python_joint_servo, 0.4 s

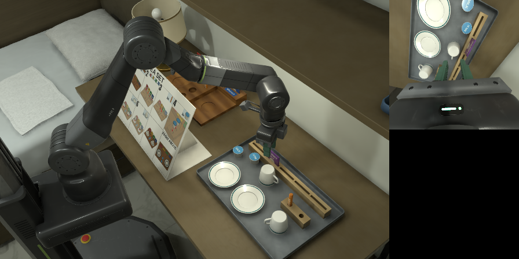R joints 14 48 65 0 67 39, 628 -209 166, 0 0 -100, 80 61 0, 30. Torso joints 451. Base. Camera 187 -904 1126, 20 66 -72, 92 -38 -10
arm.servo_j([0.245, 0.840, 1.128, 0.001, 1.172, 0.676])
arm.gripper.move(0.030)
torso.move(0.451)
base.move(0.000, 0.000, 0.000)

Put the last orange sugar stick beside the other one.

arm.servo_j([0.398, 0.929, 0.951, 0.001, 1.261, 0.498])
